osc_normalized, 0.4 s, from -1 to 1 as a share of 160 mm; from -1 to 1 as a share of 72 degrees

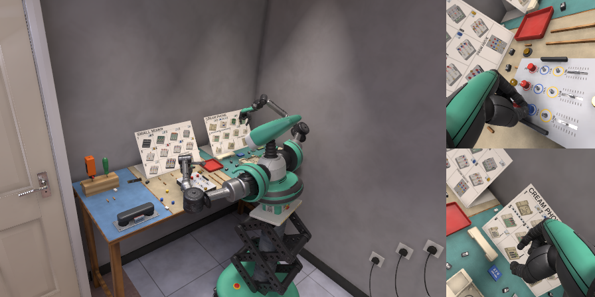R 472 -331 291, 2 1 -100, 98 18 2, 13, tips 15 28 124, 15 67 126, 7 44 74, -10 40 66, -21 39 59. L 482 199 64, 1 0 -100, -60 80 0, 0, tips 15 -40 124, 17 -51 126, 7 -44 71, -10 -40 64, -21 -39 58. Base. Camera -560 1319 1065, 52 -72 -45, -78 -62 8

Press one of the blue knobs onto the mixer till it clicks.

[0.000, 0.000, 0.000, 0.000, 0.000, 0.000, 0.73, 0.000, 0.000, 0.000, 0.000, 0.000, 0.000, 0.000, 0.000, 0.000, 0.000, 0.000, 0.000, 0.000, 0.000, 0.000, 0.001, 0.002, -0.065, -0.002, 0.004, 0.000, 1.00, 0.007, -0.030, -0.010, 0.005, 0.033, -0.012, 0.000, -0.001, -0.029, 0.001, -0.009, -0.024, -0.002, -0.005, -0.014, 0.000, 0.000, 0.000]
